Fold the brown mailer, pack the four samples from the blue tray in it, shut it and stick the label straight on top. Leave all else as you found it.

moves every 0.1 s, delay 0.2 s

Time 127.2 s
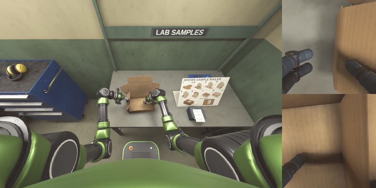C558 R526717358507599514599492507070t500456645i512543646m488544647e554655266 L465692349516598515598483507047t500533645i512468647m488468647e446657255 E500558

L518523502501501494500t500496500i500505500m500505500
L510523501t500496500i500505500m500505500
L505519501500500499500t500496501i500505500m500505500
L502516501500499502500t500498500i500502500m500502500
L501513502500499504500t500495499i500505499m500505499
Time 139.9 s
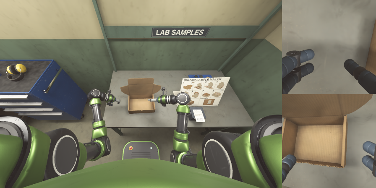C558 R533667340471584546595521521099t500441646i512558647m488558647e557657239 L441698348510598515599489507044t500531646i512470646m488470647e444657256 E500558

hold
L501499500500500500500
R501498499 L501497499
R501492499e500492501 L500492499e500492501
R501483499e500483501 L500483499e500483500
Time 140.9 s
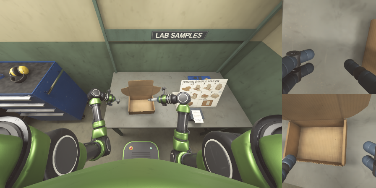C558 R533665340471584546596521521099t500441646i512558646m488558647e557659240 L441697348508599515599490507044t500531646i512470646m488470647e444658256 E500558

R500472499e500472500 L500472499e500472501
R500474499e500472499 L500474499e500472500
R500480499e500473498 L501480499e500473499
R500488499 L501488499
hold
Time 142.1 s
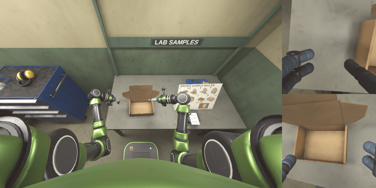C558 R533667341471584546596521521099t500441646i512558646m488558647e557657239 L441698348508599514599490507044t500531646i512470646m488470647e444657256 E500558

B502469530
B502461538
R504500499 B503453546
B504446553
B504441558
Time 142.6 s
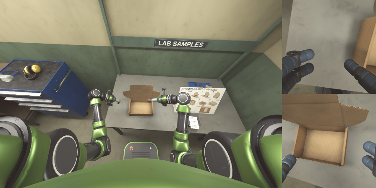C558 R534666341471584546596521520099t500441646i512558646m488558647e558657240 L442698348509599515599490507044t500531646i512470646m488470647e445657256 E500558

B505437563
B506433567
B506430569
B506429570
B506428571
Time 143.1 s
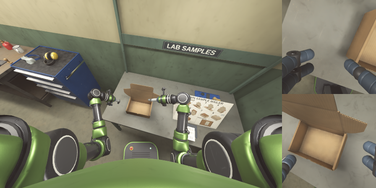C558 R533666341472584546596521521099t500441646i512558646m488558647e557657240 L441698348509599515599490507044t500531646i512470646m488470647e444657257 E500558

B506429570
B505432568
B505435564
B505439560
B504445554
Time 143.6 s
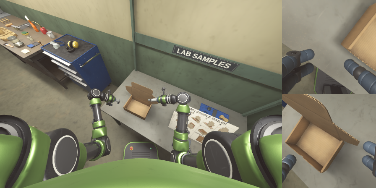C558 R533667341471584546595521521099t500441646i512558646m488558647e556657240 L441698348508599515599491507044t500531646i512470646m488470647e443657257 E500558

B503452548
B503459541
B502466534
B501475525
B500484516
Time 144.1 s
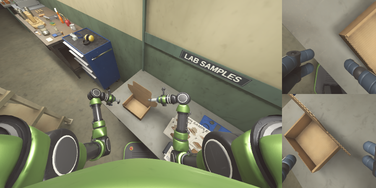C558 R533667341471584546595522521099t500441646i512558646m488558647e556657240 L441698348508599515599491507044t500531646i512470646m488470647e442657257 E500558

B500493507
hold
hold
hold
hold
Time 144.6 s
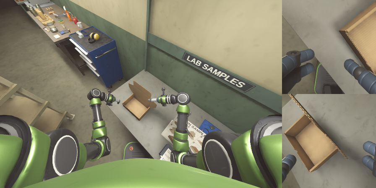C558 R532667340471584546595521521099t500441646i512558646m488558647e555657239 L440698348508599515599491507044t500531646i512470646m488470647e442657256 E500558

hold
R522501492499506500500
R542502484498511499500
R558503478497516499500
R564503476497518499500
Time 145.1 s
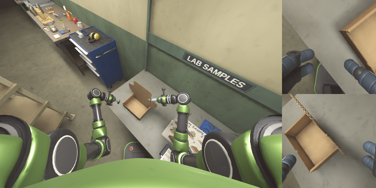C558 R534667340472584546596521520099t500441646i512558646m488558647e556657239 L441698348508599515599490507044t500531646i512470646m488470647e443657256 E500558

R566504475496519499500
R566505475496519498500
R566505476496519498500
R566505476496519498500
R566504476496519498500
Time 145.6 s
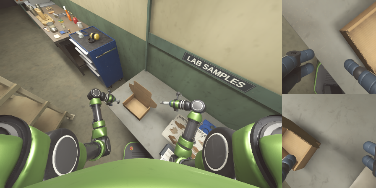C558 R559668331483586548598521496099t500441646i512558646m488558647e551656232 L441698348509599515599490507044t500531646i512470646m488470647e444657257 E500558

R567504476496518498500
R567504476496518498500
R567504476496519498500
R567504476496519498500
R567504476496519498500
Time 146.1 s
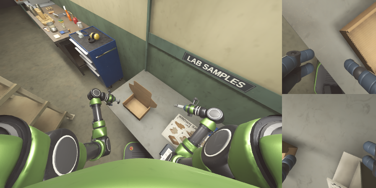C558 R586670322497589546594519470099t500441646i512558646m488558647e547656235 L441698348508599515599490507044t500531646i512470646m488470647e444657257 E500558

R567504476496519498500
R567504476496519498500
R567504476496519498500
R567504476496519498500
R567504477496519498500
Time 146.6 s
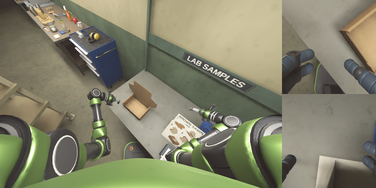C558 R613672312509591540583516446099t500441646i512558646m488558647e552657242 L441698348508599515599490507044t500531646i512470646m488470647e443657256 E500558

R567504477496519498500
R567504477496518498500
R567504476496518498500
R566504476496519498500
R566503476496519498500
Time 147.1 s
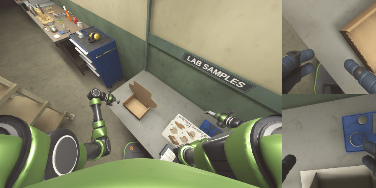C558 R640674303520593532567511426099t500441646i512558646m488558647e565657247 L441698348508599515599490507044t500531646i512470646m488470647e443657256 E500558

R566503476496519498500
R566503477496518498500
R566504477496518498500
R566504477496519498500
R566503477496519498500
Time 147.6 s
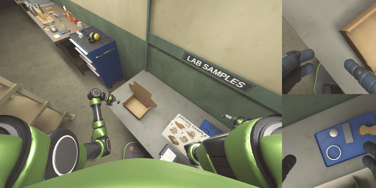C558 R667676294528594521546506411099t500441646i512558646m488558647e580655250 L441698348508599515599490507044t500531646i512470646m488470647e443657256 E500558

R562503478497518498500
R545501484498513499500
hold
R508499496499503499500
hold
